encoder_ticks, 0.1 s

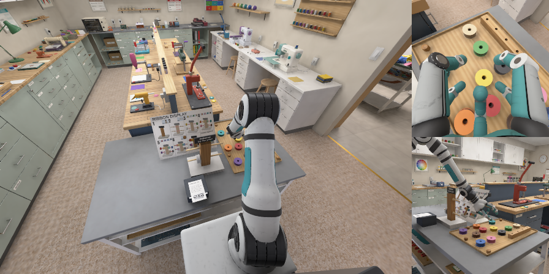R joints 18 43 103 60 -17 95, 704 -274 105, 55 -44 -71, -83 -18 -53, 61, tips 0 -53 147, 50 -17 147, 23 33 147, 12 -17 94, -39 -13 147. Torso joints 675. Base. Camera 21 163 844, 67 -20 -71, -28 -96 0
2251,2533,3219,2728,1854,3133,61,0,-53,147,50,-17,147,23,33,147,12,-17,94,-39,-13,147,675,0,0,2048

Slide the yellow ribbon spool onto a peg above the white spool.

2267,2565,3208,2656,1847,3251,61,0,-53,147,51,-17,147,23,34,147,13,-17,93,-39,-13,147,675,0,0,2048
